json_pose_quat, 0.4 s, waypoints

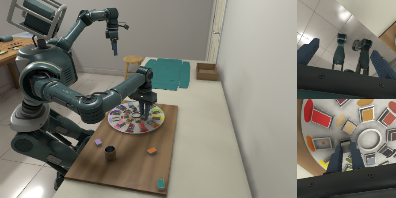R 480 -282 51, 0 0 -100, -68 73 0, 18. L 391 144 251, 0 0 -100, 0 -100 0, 110. Base. Camera 290 -1117 607, 21 85 -48, 97 -24 1
{"right": {"position": [0.480, -0.282, 0.051], "rotation": [0.003, 0.366, -0.930, 0.002], "gripper": 0.018}, "left": {"position": [0.391, 0.144, 0.251], "rotation": [0.000, 1.000, 0.001, 0.001], "gripper": 0.110}, "base": [0.000, 0.000, 0.000]}

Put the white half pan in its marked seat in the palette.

{"right": {"position": [0.480, -0.283, 0.039], "rotation": [0.002, 0.361, -0.933, 0.001], "gripper": 0.033}}
